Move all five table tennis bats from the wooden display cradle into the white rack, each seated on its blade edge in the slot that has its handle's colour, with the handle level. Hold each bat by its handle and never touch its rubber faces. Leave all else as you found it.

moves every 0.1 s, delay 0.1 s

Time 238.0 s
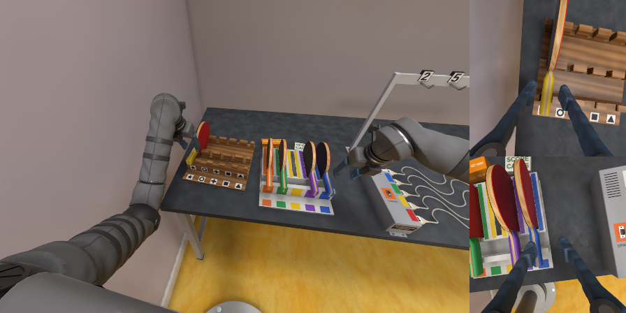C544 R603623353505593537599500486042e644555258 L454630397509593536597500476042e435621309

R527488495500501500500
R515494497
hold
hold
R500500500
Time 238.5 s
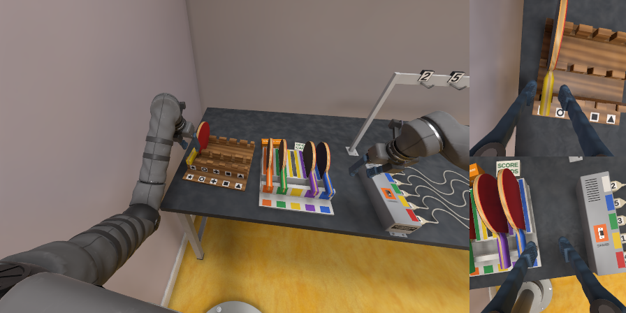C544 R610619351506593537599500485042e646554254 L454630397509593536597500476042e435621309

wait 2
L501506502
L502512503
L502520506
L502523508
L502523508500500500500
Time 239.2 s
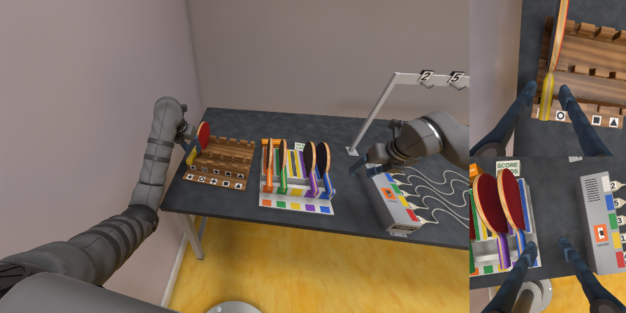C544 R610619351506593537599500485042e646554254 L455636399509593536597500477042e433621308

L502519507
L501512504
hold
hold
L500500500500500500460
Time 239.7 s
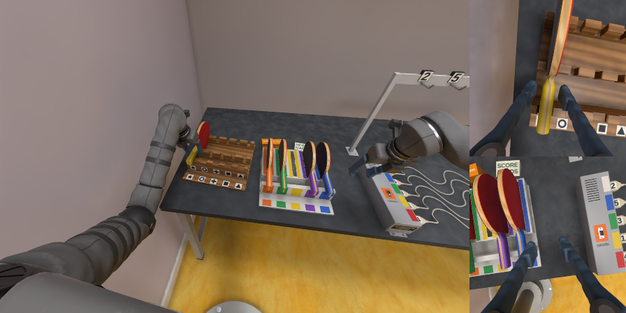C544 R610619351506593537599500485042e646554254 L456641401509593536597500477042e432622307

L500500500500500500460
L500500500500500500460
L500500500500500500467
hold
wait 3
L500492500
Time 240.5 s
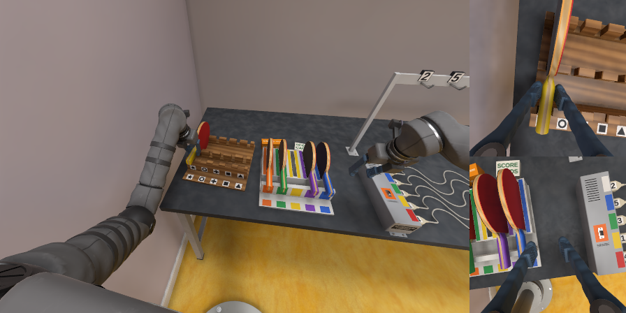C544 R610619351506593537599500485042e646554254 L456641401509593536597500477022e432622307

L500483500e508496506
L501470501
L504462499
L515459495
L530460490e537491511
